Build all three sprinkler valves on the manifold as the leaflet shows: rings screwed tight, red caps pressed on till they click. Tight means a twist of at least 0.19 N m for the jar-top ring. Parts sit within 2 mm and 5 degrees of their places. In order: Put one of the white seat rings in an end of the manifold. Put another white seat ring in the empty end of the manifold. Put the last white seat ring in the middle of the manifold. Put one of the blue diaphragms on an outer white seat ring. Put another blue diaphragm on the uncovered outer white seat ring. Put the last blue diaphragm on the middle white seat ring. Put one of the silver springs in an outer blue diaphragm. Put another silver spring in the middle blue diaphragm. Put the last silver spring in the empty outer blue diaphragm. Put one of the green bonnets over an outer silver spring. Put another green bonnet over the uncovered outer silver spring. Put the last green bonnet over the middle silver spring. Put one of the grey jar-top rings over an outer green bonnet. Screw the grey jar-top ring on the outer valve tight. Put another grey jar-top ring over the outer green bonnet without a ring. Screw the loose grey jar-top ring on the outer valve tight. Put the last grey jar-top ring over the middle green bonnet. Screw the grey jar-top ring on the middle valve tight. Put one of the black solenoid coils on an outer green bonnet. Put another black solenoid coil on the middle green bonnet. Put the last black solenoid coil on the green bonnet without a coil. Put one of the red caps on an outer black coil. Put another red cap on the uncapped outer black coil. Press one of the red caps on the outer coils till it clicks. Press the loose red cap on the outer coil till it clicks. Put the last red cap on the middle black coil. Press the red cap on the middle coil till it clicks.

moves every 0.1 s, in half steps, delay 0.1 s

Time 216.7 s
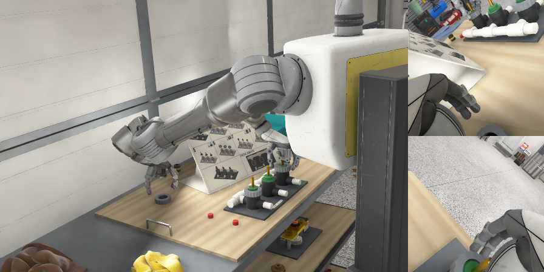C517 R562660652500600500595500468060t512512634i526589636m507589636r489544571e611567649 L450668634500600500412500452077t511496634i526403636m506403635r489457571e462594549

R503498499502502501500t501504500i500496500m500496500
R503498497500506500500t501505501i500495500m500495500
R503498499500514500500i500495500m500494500
R501498498500524500500t500501500i500499500m500499500
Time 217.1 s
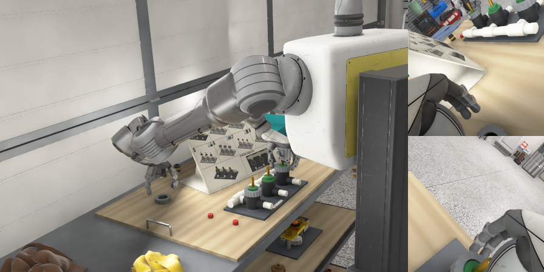C517 R562660652500600500594500467057t513514634i526587636m507587636r489544571e612567649 L450668634500600500412500452077t511496634i526403636m506403635r489457571e462594549

R501498498500546500500t500508499i499497500m500496499r500500499
R501500498499568502500t501516498i499493499m500493498r500500497e515508500
R503500499499588502500t501521496i498490498m500490497
R503498499499600502500t501520496r500500497e540508504
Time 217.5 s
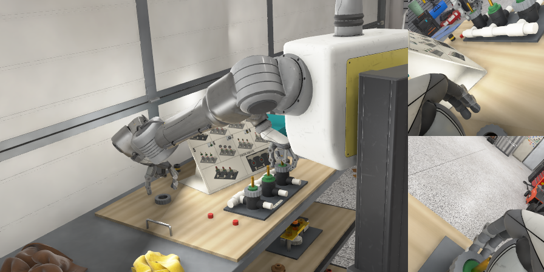C517 R562660652500600500579500438054t513516634i526585636m507586636r489544570e614568649 L450668634500600500412500452077t511496634i526403636m506403635r489457571e462594549

R503498499499608502500t501521496i498488498m500488497r500500497
R503498499499608502500t501521497m500489498r500500497
R503498499499608502500t501521497r500500497e578500501
R503498499499608502500t501521497i499488499r500501497
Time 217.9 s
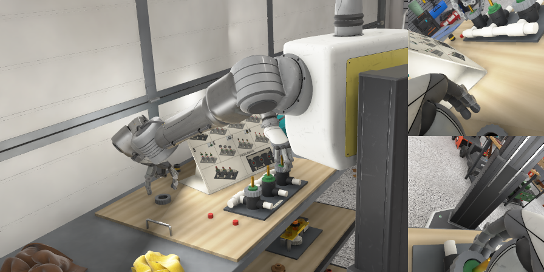C517 R562660652500600501516501401052t513516634i526585635m507585635r489544566e626569650 L450668634500600500412500452077t511496634i526403636m506403635r489457571e462594549

R502498501499610502500t501521497r500501497e589488494
R503498499499606502500t501521497r500501497
R503498499501590503500t501521496r500501498
R501498498500570504500t501520496e549482493
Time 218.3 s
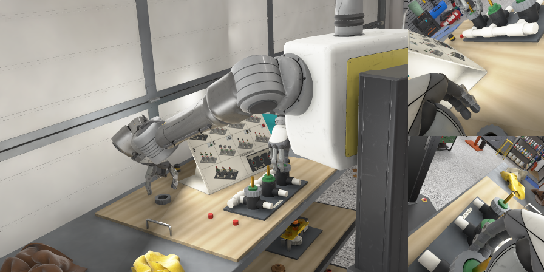C517 R562660652501600500442501418052t513517634i527585636m507585636r489545562e645566649 L450667634500600500412500452077t511496634i526403636m506403635r489457571e462594549

R501498498500550504500t501520496r500502499
R501498498501532503500t501520496
Rt501520496
R501498498500504500500t501520496
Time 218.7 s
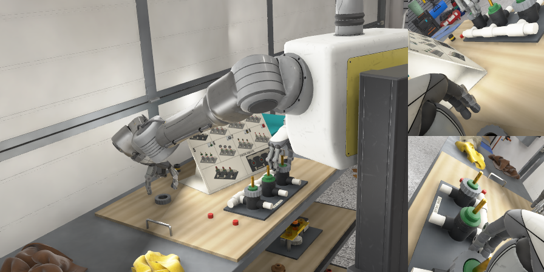C517 R562660652500600500416500447052t513517634i527585636m507585636r489547560e653562647 L450667634500600500412500452077t511496634i526403636m506403635r489457571e462594549

Rt501520497
Rt501520497
R501498498502500501500t501515498i498491499m500491498
Rt500505500i499497500m500497500
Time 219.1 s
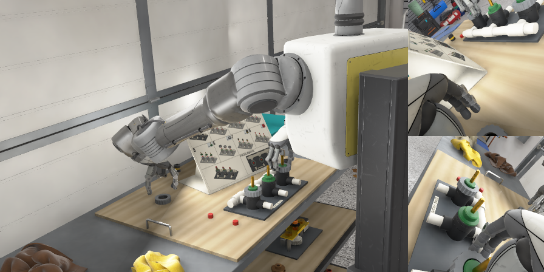C517 R562660652500600500415500448052t513517634i527585636m507585636r489547560e653562647 L450668634500600500412500452077t511496634i526403636m506403635r489457571e462594549

Rt500499500i500501500m500501500
R502498501500498500500
R500498500500494500500i500501500m500501500
R501498498500482500500t500499500
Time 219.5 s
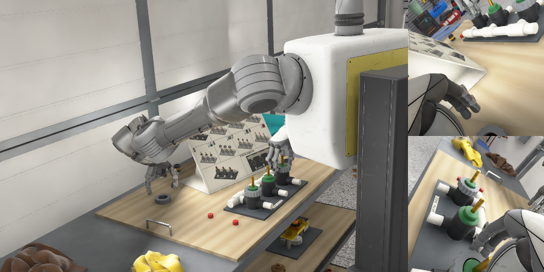C517 R563660652499600500415499447056t513515634i527587636m507588636r489547560e653562647 L450668634500600500412500452077t511496634i526403636m506403635r489457571e462594549

R501498498501468498500t500497500i500502500m500502500
R501500498501440498500t499497500i500502500m500503500e451524507
R500498496500414500500i500502500
R497496497500400500500t500499500e408524511
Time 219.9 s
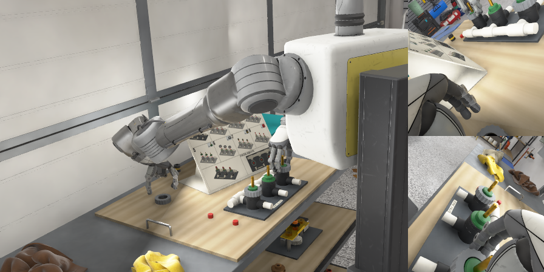C517 R563661652499600500436500423061t512512634i527589636m507590636r489547560e649565648 L450667634500600500412500452077t511496634i526403636m506403635r489457571e462594549

R497498497501398498500m500499500r500499502
R499498497501398498500t500501500i499499500r500497506
R499496497502398496500r500497507e400510501
R500496496502398496500m500499499r500498507
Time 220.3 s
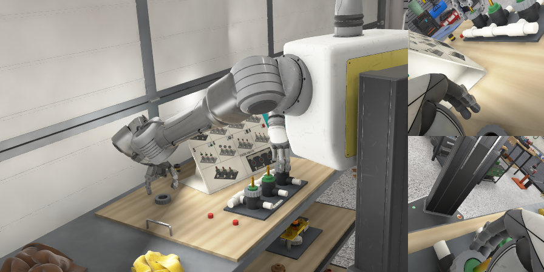C517 R563661652498600500504500400061t512512634i526590636m507590636r489545564e632569649 L450668634500600500412500452077t511496634i526403636m506403635r489457571e462594549

R499496497502398496500r500499505e415498494
R501498498503396497500
R501498498503400497500r500500502
R502500496503414499500e454496496
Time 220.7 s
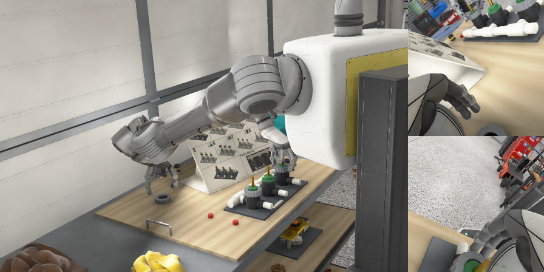C517 R563660652499600500570501429060t512513634i526589636m507589635r489543570e617569649 L450668634500600500412500452077t511496634i526403636m506403635r489457571e462594549

R501498498503432499500
R501498498503454499500
R501498498501472498500
R501498498501486498500
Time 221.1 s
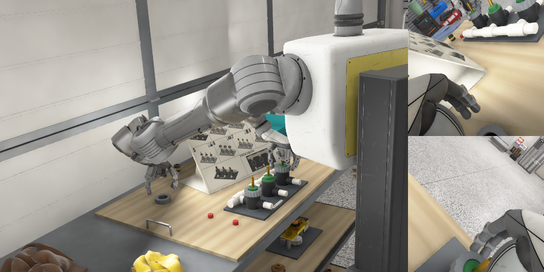C517 R562660652499600500594501465060t512513634i526589636m507589635r489543571e612567649 L450668634500600500412500452077t511496634i526403636m506403635r489457571e462594549

hold
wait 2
Rt501504500i500497499m500497500
R503500499500504500500t501505500i500495499m500495500
R503500499500514500500t501505500i500495500
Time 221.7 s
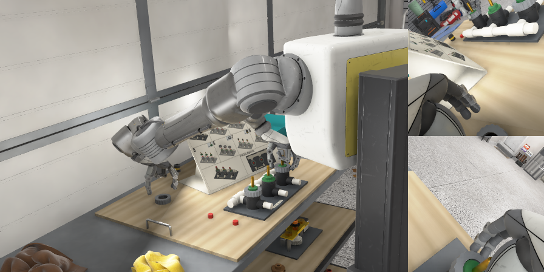C517 R562660652500600500595500469060t512513634i526589636m507589635r489543571e611567649 L450668634500600500412500452077t511496634i526403636m506403635r489457571e462594549

R501498498500524500500t500501500i500499500m500500501
R501498498500542500500t500509499i499497500m500497499r500500499
R503500499500562500500t501517498i499493499m500493498r500500497
R503498499499582502500t501521497i499490499m500490498e525506502
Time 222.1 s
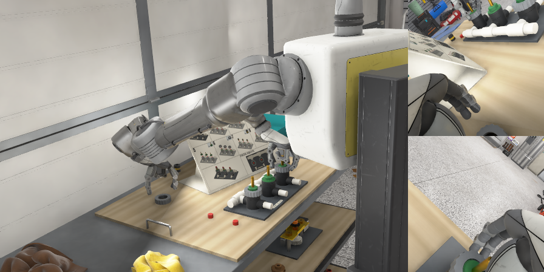C517 R562660652500600500590500457056t513515634i526586635m507587636r489543571e612568648 L450668634500600500412500452077t511496634i526403636m506403635r489457571e462594549

R503498499499594502500t501520497r500500497
R503498499499598502500t501521497i499489499m499490498r500500497
R503498499499598502500t501521497r500500497e558506503
R503500499499600502500t501521497r500500497
